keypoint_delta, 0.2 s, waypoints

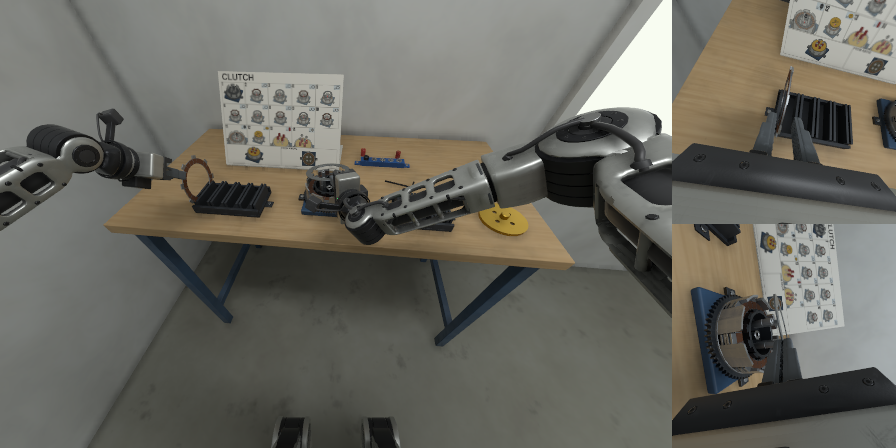R -3 346 476, -28 21 94, -6 -98 21, 1. L -402 323 469, 7 71 70, 99 0 -10, 22. Base. Head 0 47. Camera 1313, 0 73 68, 100 0 0

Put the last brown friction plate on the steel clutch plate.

R499516500502494501502502499 L500505505500500500500500500 B500500500 E502499
